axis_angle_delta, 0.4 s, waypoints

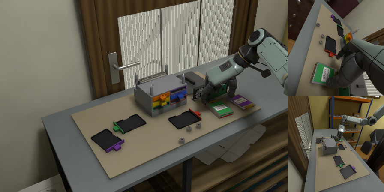R 664 -2 69, 19 -2 -98, 19 98 2, 50, tips 20 9 149, 19 104 150, 8 52 90, -13 48 79. Base. Camera -113 491 654, 82 -22 -53, -29 -95 -6

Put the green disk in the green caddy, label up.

position: 0.2 -2.1 -0.9; rotation: -0.03 -0.19 0.98 15.7; gripper: 5.0; thumb: 0.0 0.1 0.0; index: 0.0 -0.1 0.0; middle: 0.0 0.0 0.0; ring: 0.0 0.0 0.0
base: 0.0 0.0 0.0
